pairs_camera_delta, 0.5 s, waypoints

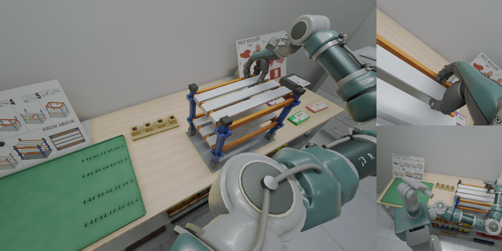R 267 -194 608, -1 68 74, -45 -66 60, 43, tips 15 17 124, 24 75 125, 6 75 125, -10 43 56, -22 42 51. Base. Head -56 48. Camera 1444, 0 -67 -74

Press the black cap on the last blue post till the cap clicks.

position x=-4 y=-30 z=-43 rotation rx=+0.0 ry=-1.6 rz=-1.6 thumb thumb_x=+0 thumb_y=+0 thumb_z=+0 index index_x=+0 index_y=+1 index_z=+0 middle middle_x=+0 middle_y=-1 middle_z=+0 ring ring_x=+0 ring_y=-2 ring_z=+10 little little_x=+1 little_y=-2 little_z=+8 | base forward=+0 left=+0 turn_left=+0.0 | head pan=+0.1 tilt=+0.0
